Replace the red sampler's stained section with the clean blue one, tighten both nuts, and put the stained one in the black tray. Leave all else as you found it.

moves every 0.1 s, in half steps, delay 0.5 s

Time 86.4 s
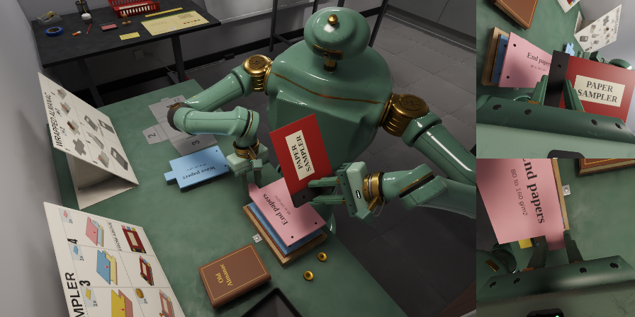C548 R507673375513597478415500448033e450650430 L542642351428559537467424555031e647639341

R428464569
R426464571
R424462571
R424462571
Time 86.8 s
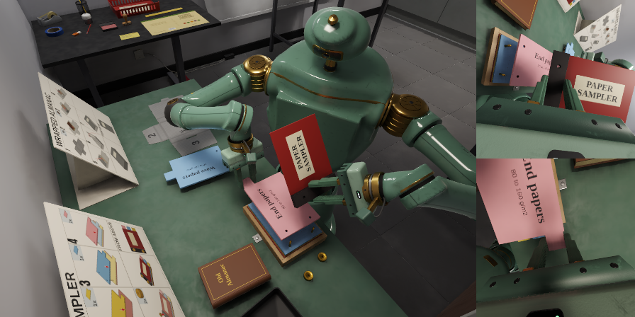C548 R503671379513597478415500448033e447649434 L542642351428559537467424555031e647639341

R426462571
R426464573
R427470577
R433482582
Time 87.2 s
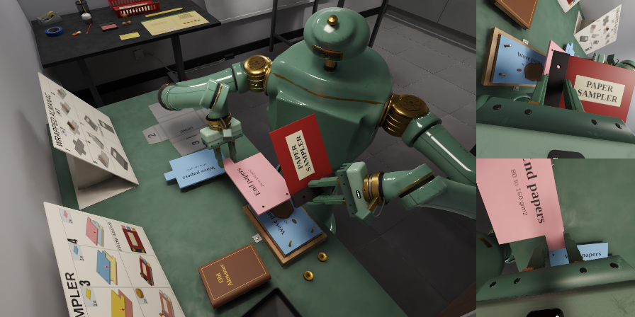C548 R487663394514596477415500447033e439645452 L542642351428559537467424555031e647639341

R442504589
R453522595
R463534596
R469540595
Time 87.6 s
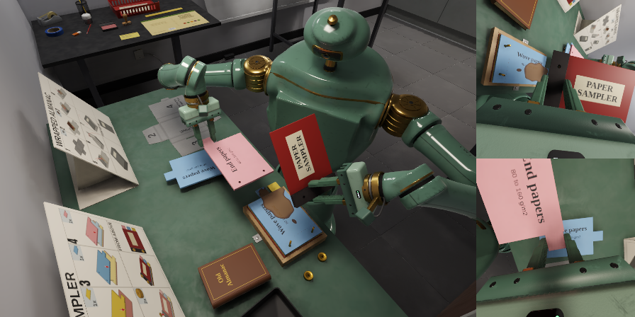C548 R471655409514596477415500447033e435639475 L542642351428559537467424555031e647639341

R471544597
R473544597
R473544597502502500500e587472578
R473546595e580482563
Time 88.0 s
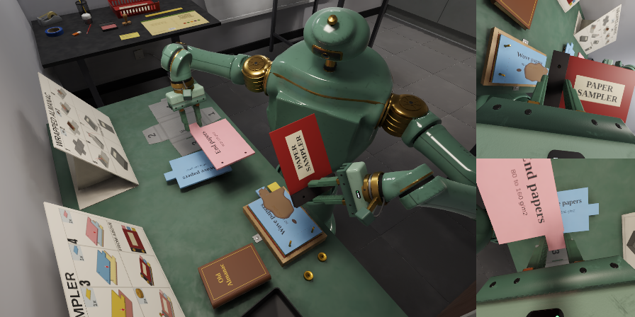C548 R460658428514596477415500448033e441633503 L542642351428559537467424555031e647639341

R473546595e578486553
R473546597e573488542
R473544595e564492533
R474544593e555494525
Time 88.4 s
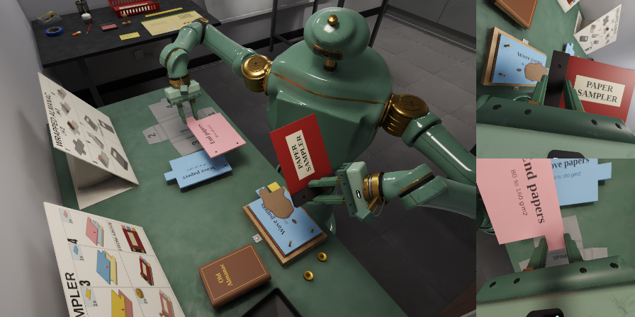C548 R454667448514596477415500448033e460622528 L542642351428559537467424555031e647639341

R477546580e538498517
R482546560e521502509
R489544535502500498500e504508503
R496540514e492512499
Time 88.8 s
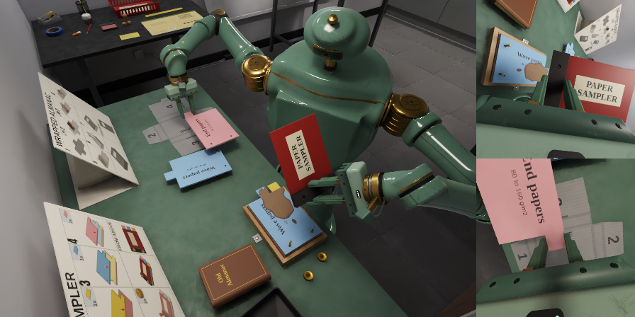C548 R448678468514596477414500449033e477618540 L542642351428559537467424555031e647639341

R500524502
hold
hold
hold
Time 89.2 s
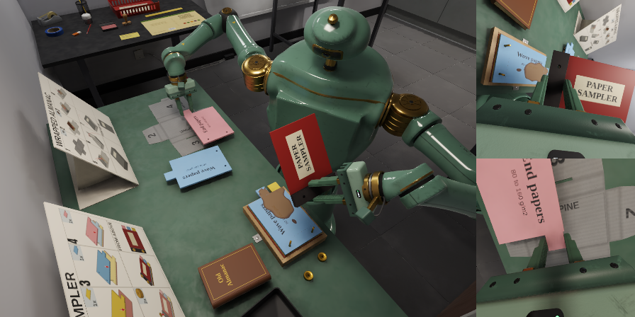C548 R444687482513596477414499449033e486618544 L542642351428559537467424555031e647639341

hold
R502502500
R502506500
R500508500
R500508500
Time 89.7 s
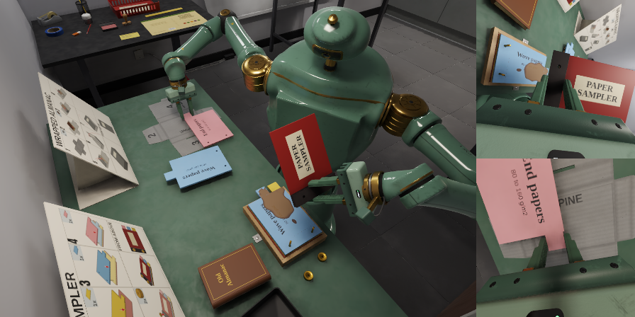C548 R443692483514597478414500449033e485619544 L542642351428559537467424555031e647639341

R500508500
R500510500
R500498500500500500500
hold
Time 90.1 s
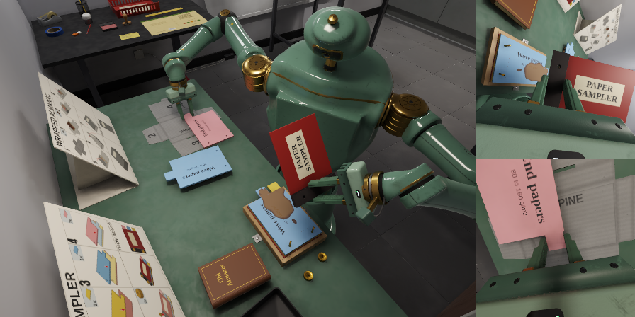C548 R443693483514596477414500449033e485620544 L542642351428559537467424555031e647639341

hold
hold
hold
hold
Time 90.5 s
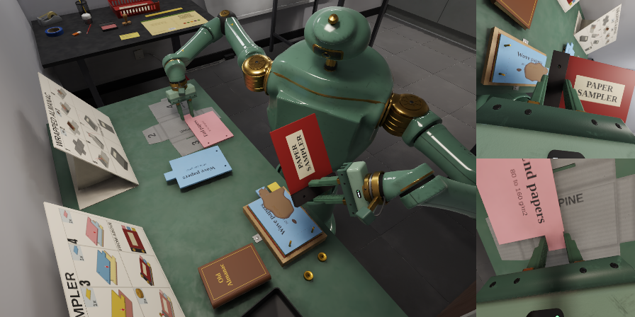C548 R443694483514596476414500449033e484620544 L542642351428559537467424555031e647639341

R502500500502500500510
R502500502502500502506
hold
hold
R500494500
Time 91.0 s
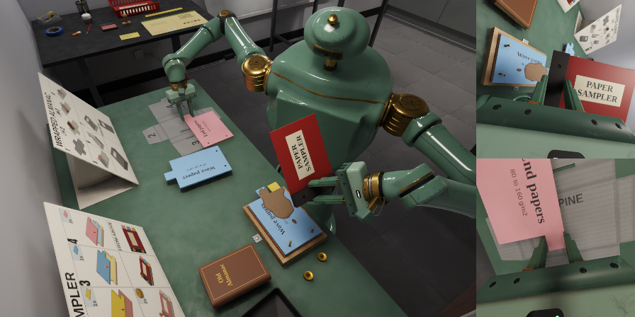C548 R443694483514596476414500449033e484620544 L542642351428559537467424555031e647639341

R500474498
R503454490500500500505
R515456460
R530468425498500498500e467508488
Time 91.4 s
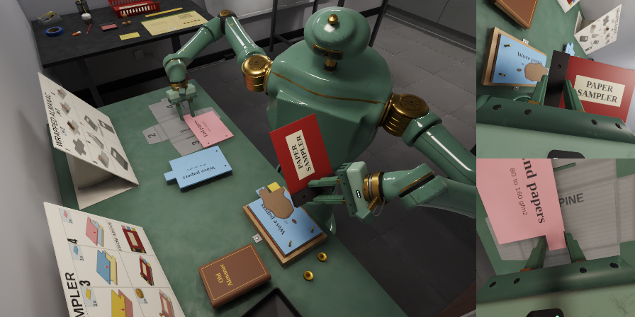C548 R443694483513596477414499449039e485620544 L542642351428559537467424555031e647639341

R537476406496500497500e452518482
R537480402494498497500e443520474
R539482400494498497500e434522467
R539484400494500497500e427526456
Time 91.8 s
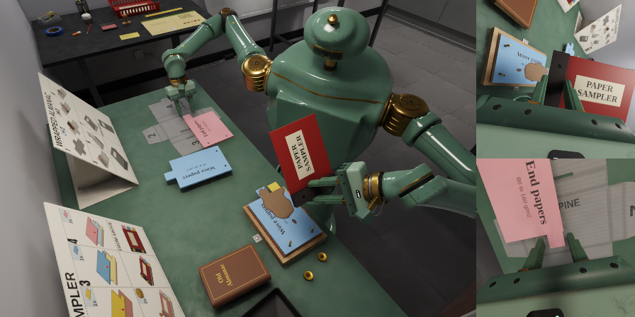C548 R444688481513597477414499449044e485618544 L542642351428559537467424555031e647639341

R539484400
R539484400494500497500
R540482398494500497500
R540482398494500497500
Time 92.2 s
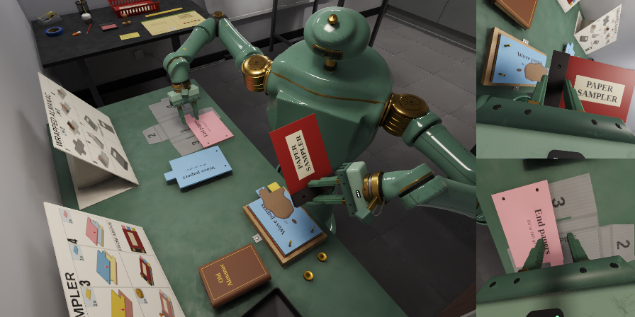C548 R450683465515596476414500448044e476620541 L542642351428559537466424555031e647639341

R545484401494500497500
R551486404494500497500
R562490413494500499500
R571492421494500499500
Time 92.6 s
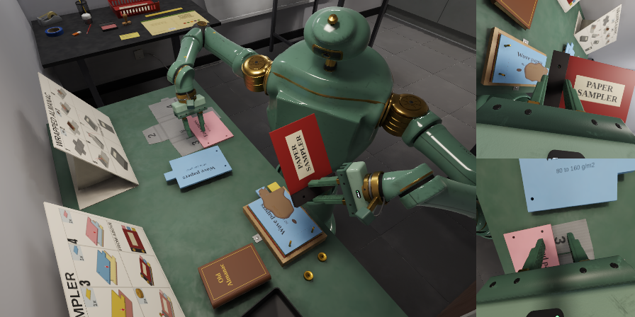C548 R459679441517595474414501448044e460625529 L542642351428559537466424555031e647639341

R580494428494500497500
R584498432494500497500e477524382
R587498433494500497500e486518377
R587498435494498497500
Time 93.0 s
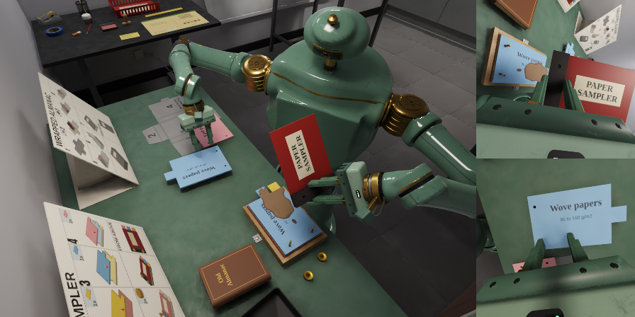C548 R469676421518594472415501448044e444633509 L542642351428559537466424555031e647639341

R587498437
R585500437496500497500
R583498436494500497500
R578498442494500497500
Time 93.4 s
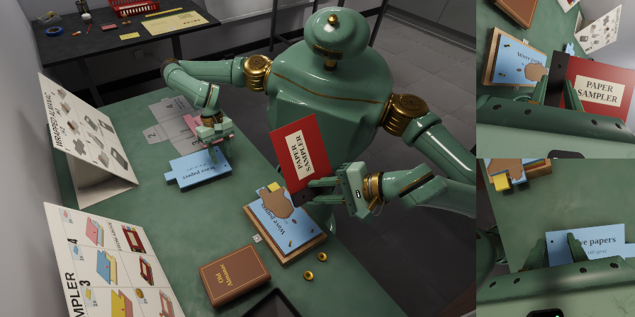C548 R486676406519593469415500448044e436640484 L542642351428559537466424555031e647639341

R563498454
R545500468
R522500485
hold
